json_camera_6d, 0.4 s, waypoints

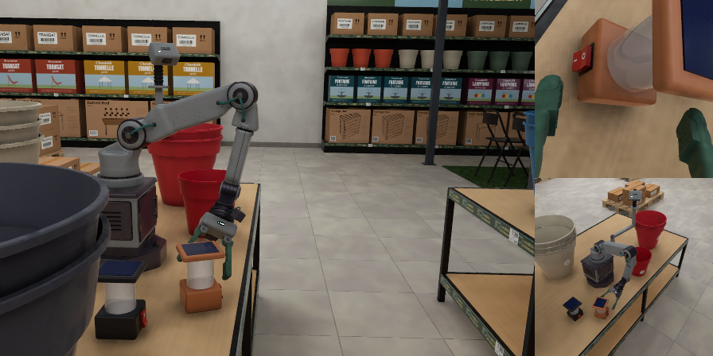R -145 203 1121, -22 79 -57, -88 -42 -23, 100. Camera 500, 2 -98 -20
{"arm": {"position": [-0.145, 0.203, 1.121], "rotation": [0.424, -0.451, -0.785, -0.877, -0.419, -0.233], "gripper": 0.100}}

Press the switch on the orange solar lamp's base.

{"arm": {"position": [-0.144, 0.228, 1.097], "rotation": [0.423, -0.451, -0.785, -0.878, -0.419, -0.232], "gripper": 0.100}}
